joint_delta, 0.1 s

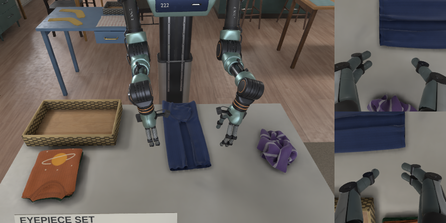R joints 20 -7 79 2 -97 3, 529 -145 148, 2 17 -99, 100 0 2, 47, tips 0 -33 146, 12 32 147, -12 32 146. L joints 20 -5 78 13 -94 3, 536 134 148, 4 -30 -95, -100 -1 -4, 86, tips 0 55 146, 12 -49 147, -12 -48 147. Torso joints 901. Base. Camera 1198 -145 872, -75 6 -66, 8 100 0

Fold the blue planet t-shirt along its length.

R528488450519531503501t500500500i500500500m500500500 L525485455502525502483t500492500i500512500m500512500 B500500500
